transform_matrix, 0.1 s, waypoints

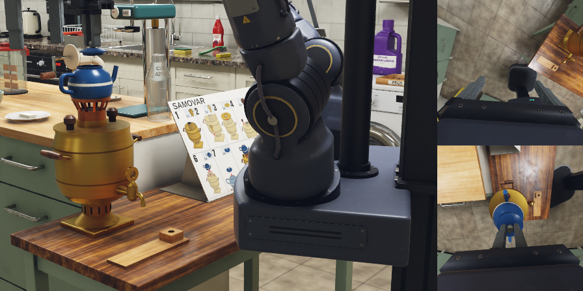R 595 -214 1173, -1 0 -100, -91 40 1, 16. L 461 244 1214, 0 0 -100, 0 -100 0, 110. Base. Camera -104 1183 1289, 26 -94 -23, -96 -27 0
right matrix: -0.405 -0.914 -0.006 0.595 -0.914 0.405 0.003 -0.214 0.000 0.007 -1.000 1.173; gripper: 0.016
left matrix: 1.000 0.000 -0.002 0.461 0.000 -1.000 0.000 0.244 -0.002 0.000 -1.000 1.214; gripper: 0.110
base: 0.000 0.000 0.000

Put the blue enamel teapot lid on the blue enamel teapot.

right matrix: -0.412 -0.911 0.000 0.604 -0.911 0.412 -0.006 -0.209 0.006 -0.003 -1.000 1.162; gripper: 0.000
left matrix: 1.000 0.000 -0.001 0.461 0.000 -1.000 0.000 0.244 -0.001 0.000 -1.000 1.214
base: 0.000 0.001 0.001
